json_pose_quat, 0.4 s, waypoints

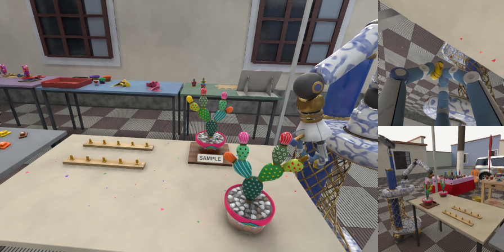R 326 -346 163, 4 34 -94, -100 -1 -5, 8, tips 0 -21 146, 4 6 144, -2 7 143. Base. Camera 868 -718 506, -91 -7 -41, -9 100 2
{"arm": {"position": [0.326, -0.346, 0.163], "rotation": [0.136, -0.704, 0.689, 0.104], "gripper": 0.008, "thumb": [0.000, -0.021, 0.146], "index": [0.004, 0.006, 0.144], "middle": [-0.002, 0.007, 0.143]}, "base": [0.000, 0.000, 0.000]}

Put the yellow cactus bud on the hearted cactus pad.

{"arm": {"position": [0.409, -0.376, 0.255], "rotation": [0.088, -0.694, 0.705, -0.117], "gripper": 0.000, "thumb": [0.001, 0.000, 0.136], "index": [-0.011, -0.006, 0.131], "middle": [0.011, -0.006, 0.131]}}
